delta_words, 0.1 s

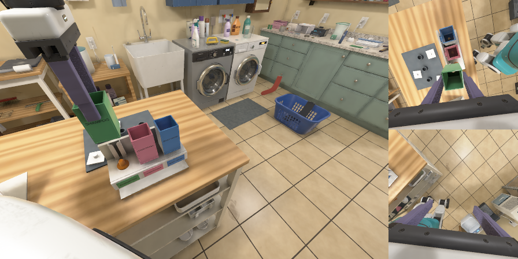R 348 145 84, 0 100 0, 92 0 -39, 128. L -216 183 269, -1 100 1, 38 1 -93, 55. Head 23 43. Camera 468, 0 68 73, 100 0 0

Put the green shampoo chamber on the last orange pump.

R right 0 L right 5 down 19 near 14 tipnear 1 ccw 6 tipright 1 close 11 E500500
